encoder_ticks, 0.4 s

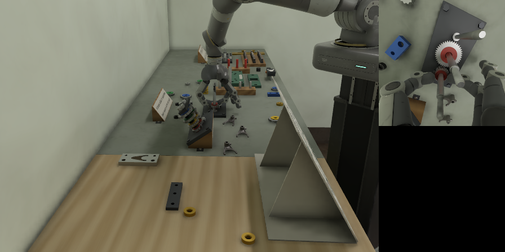R joints 20 72 -60 108 62 67 64, 265 -467 43, 0 1 -100, -93 37 1, 25, tips 0 -27 159, 30 95 176, 0 21 161, -30 94 176. Torso joints 866. Base. Camera 1195 663 552, -53 -76 -38, -81 58 -3
2279,2872,1368,3274,2749,2806,2772,25,0,-27,159,30,95,176,0,21,161,-30,94,176,866,0,0,2048

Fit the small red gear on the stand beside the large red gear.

2285,2890,1383,3267,2777,2792,2768,11,0,-18,154,30,95,176,0,9,155,-30,95,176,867,0,0,2048
